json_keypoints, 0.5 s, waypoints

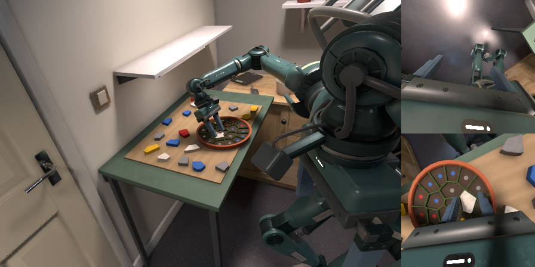R 358 -359 63, -35 30 -89, 65 76 0, 44. L 284 306 347, 0 0 -100, 0 -100 0, 110. Base. Camera 423 489 626, 1 -83 -55, -99 6 -10
{"right": {"points": [399.9, -395.5, 169.3, 337.2, -383.5, 62.9, 378.3, -335.1, 63.1]}, "left": {"points": [283.6, 306.2, 467.4, 283.7, 241.2, 347.4, 283.7, 371.2, 347.3]}, "base": [0.0, 0.0, 0.000]}

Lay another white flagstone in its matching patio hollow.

{"right": {"points": [476.4, -314.2, 182.8, 434.3, -337.2, 63.1, 516.9, -291.2, 62.6]}, "left": {"points": [283.7, 306.3, 467.3, 283.7, 241.2, 347.4, 283.7, 371.2, 347.3]}}
